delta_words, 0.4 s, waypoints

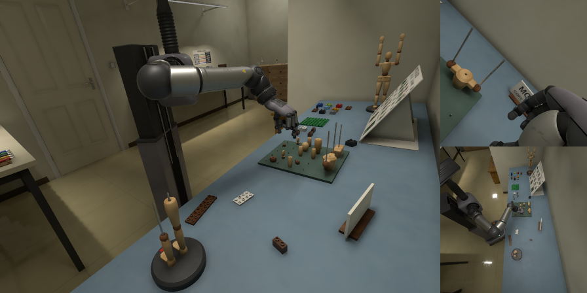R 183 248 622, 6 100 6, 72 0 -69, 22, tips 13 16 105, 13 63 106, 5 37 62, -9 34 56. Base. Camera 1143, -5 40 91, 99 12 0

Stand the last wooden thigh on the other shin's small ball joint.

R right 118 down 45 away 99 tipnear 1 cw 17 tipleft 1 open 1t500500500i500500500m500500500r500500500 B500500500
